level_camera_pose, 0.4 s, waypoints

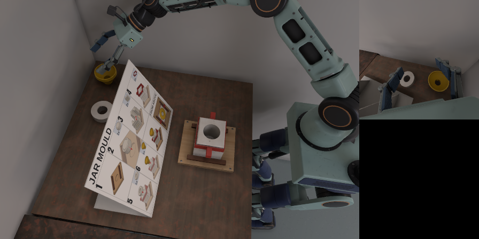R -260 697 659, -74 61 -29, -36 1 93, 102. Base. Camera 893, 4 86 51, 100 -4 0
R435674415426561471464501593102 B500500500

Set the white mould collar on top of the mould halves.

R439709392444562445430500571102
